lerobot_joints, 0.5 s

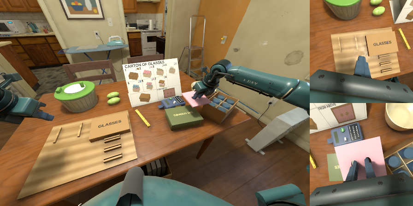R joints 86 62 -85 95 -99 73 23, 547 -330 914, 34 8 -94, 20 -98 -1, 20. L joints 90 81 -78 122 -95 79 29, 437 338 982, 41 -9 -91, -21 -98 0, 0. Torso joints 335. Base. Head -9 40. Camera 113 -14 1273, 76 -12 -64, -16 -99 0
{"right_j1.pos": 86.3, "right_j2.pos": 61.7, "right_j3.pos": -85.2, "right_j4.pos": 94.9, "right_j5.pos": -99.0, "right_j6.pos": 72.6, "right_j7.pos": 22.9, "right_grip.pos": 18, "left_j1.pos": 89.9, "left_j2.pos": 81.5, "left_j3.pos": -77.6, "left_j4.pos": 121.5, "left_j5.pos": -95.3, "left_j6.pos": 78.6, "left_j7.pos": 28.7, "left_grip.pos": 0, "t1.pos": 335.1, "forward.pos": 0.0, "left.pos": 0.0, "turn_left.pos": 0.0, "pan.pos": -9.4, "tilt.pos": 39.9}

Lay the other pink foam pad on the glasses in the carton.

{"right_j1.pos": 82.6, "right_j2.pos": 76.3, "right_j3.pos": -81.4, "right_j4.pos": 89.9, "right_j5.pos": -85.7, "right_j6.pos": 69.8, "right_j7.pos": -16.0, "right_grip.pos": 16, "left_j1.pos": 89.9, "left_j2.pos": 81.5, "left_j3.pos": -77.6, "left_j4.pos": 121.5, "left_j5.pos": -95.4, "left_j6.pos": 78.6, "left_j7.pos": 28.7, "left_grip.pos": 0, "t1.pos": 335.1, "forward.pos": 0.0, "left.pos": 0.0, "turn_left.pos": 0.0, "pan.pos": -9.4, "tilt.pos": 39.9}
